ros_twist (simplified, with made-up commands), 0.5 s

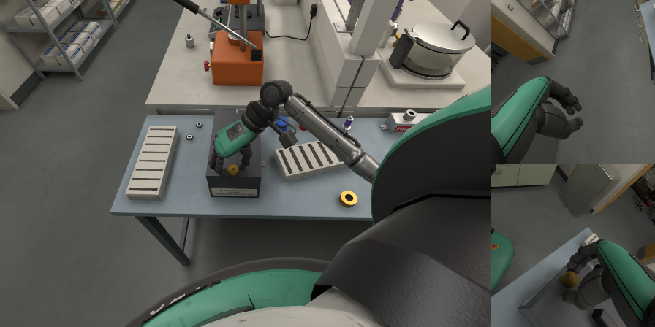R 372 -167 138, -1 1 -100, 16 99 1, 33, tips 15 23 124, 24 70 125, 6 71 125, -10 40 66, -21 39 59. L 361 430 278, 1 1 -100, -100 0 -1, 9, tips 14 -35 124, 23 -59 126, 6 -59 125, -10 -41 66, -21 -40 59. Base. Head -29 54. Camera 62 -34 629, 51 -28 -81, -48 -88 0

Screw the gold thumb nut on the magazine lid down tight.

right_twist: {linear: {x: -0.002, y: 0.000, z: -0.002}, angular: {x: 0.00, y: 0.00, z: 0.00}}
right_gripper: {position: 0.033}
right_thumb: {thumb_x: 0.000, thumb_y: 0.000, thumb_z: 0.000}
right_index: {index_x: 0.000, index_y: 0.000, index_z: 0.000}
right_middle: {middle_x: 0.000, middle_y: 0.000, middle_z: 0.000}
right_ring: {ring_x: 0.000, ring_y: 0.000, ring_z: 0.000}
right_little: {little_x: 0.000, little_y: 0.000, little_z: 0.000}
left_twist: {linear: {x: 0.000, y: 0.000, z: 0.000}, angular: {x: 0.00, y: 0.00, z: 0.00}}
left_gripper: {position: 0.008}
left_thumb: {thumb_x: 0.000, thumb_y: 0.000, thumb_z: 0.000}
left_index: {index_x: 0.000, index_y: 0.000, index_z: 0.000}
left_middle: {middle_x: 0.000, middle_y: 0.000, middle_z: 0.000}
left_ring: {ring_x: 0.000, ring_y: 0.000, ring_z: 0.000}
left_little: {little_x: 0.000, little_y: 0.000, little_z: 0.000}
cmd_vel: {linear: {x: 0.000, y: 0.000}, angular: {z: 0.000}}
head: {pan: 0.00, tilt: 0.00}
